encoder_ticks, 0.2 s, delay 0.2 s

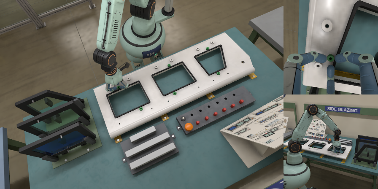R joints 47 19 114 11 41 -39, 278 -321 61, 0 0 -100, 96 -28 0, 22, tips 0 -19 132, 16 9 133, -16 9 132. Torso joints 232. Base. Camera 809 -328 866, -46 11 -88, 43 90 -11
2587,2262,3348,2170,2513,1605,22,0,-19,132,16,9,133,-16,9,132,232,0,0,2048

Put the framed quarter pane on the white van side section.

2594,2216,3327,2159,2580,1615,29,0,-22,132,19,11,133,-20,11,132,232,0,0,2048
